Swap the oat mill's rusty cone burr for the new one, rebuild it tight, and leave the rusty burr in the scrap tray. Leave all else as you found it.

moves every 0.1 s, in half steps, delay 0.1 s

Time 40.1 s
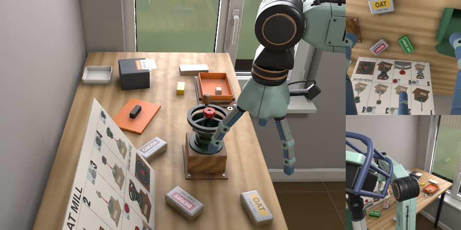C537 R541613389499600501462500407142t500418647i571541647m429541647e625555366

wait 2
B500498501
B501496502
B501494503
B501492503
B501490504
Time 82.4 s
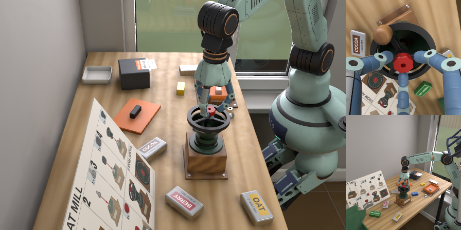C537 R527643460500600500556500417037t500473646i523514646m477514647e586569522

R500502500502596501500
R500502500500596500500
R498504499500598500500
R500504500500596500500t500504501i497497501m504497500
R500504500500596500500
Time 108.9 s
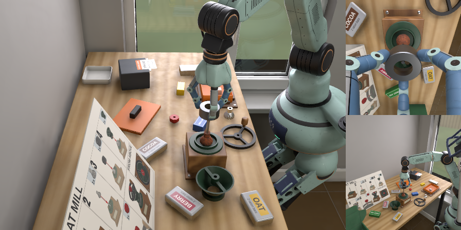C537 R527641460500600500588500453049t500468646i527516646m471517646e586569522

R475444526500494500500
R453466550500492500500
R434490570500492500500
R428504578500492500500
R429514579500492500500
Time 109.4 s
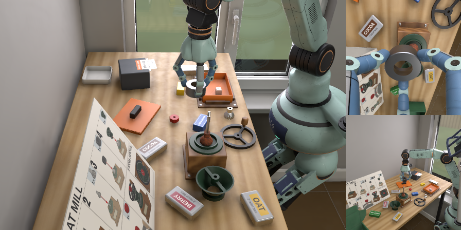C537 R517632471500600500590500457049t500468646i527516646m471517646e584568526

R437538570500490500500
R447564557500490500500
R468586536502490501500
R485600518500492503500
R495608506500492503500
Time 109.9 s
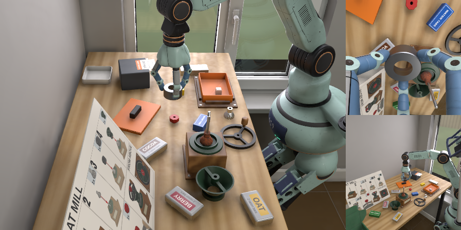C537 R501648488500600500594500466049t500468646i527516646m471517646e577572529

R499608502502492501500
R500608500500492500500
R501606498500494500500
R503588500500496500500
R502568501
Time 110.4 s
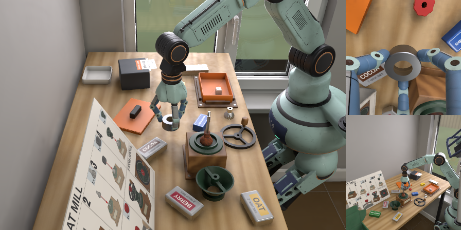C537 R501678488501600500596500473049t500468646i527516646m471517646e570577526

R502546501
R500532500500500503500t500517494i480489492m521486491
R500514500t500506498i493496498m508495498
Rt500499500i501500500m499500500
Rt500497500i503501500m497501500
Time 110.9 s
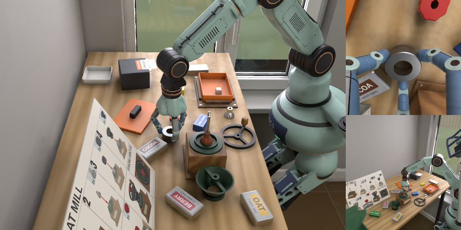C537 R501687488499600500596501473050t500467646i528516646m470517647e567581524

R500500500t500495500i504502500m496502500
Rt500492500i508505500m494504500
Ri507504500m495503500
Rt500496500i505503500m497502500
hold
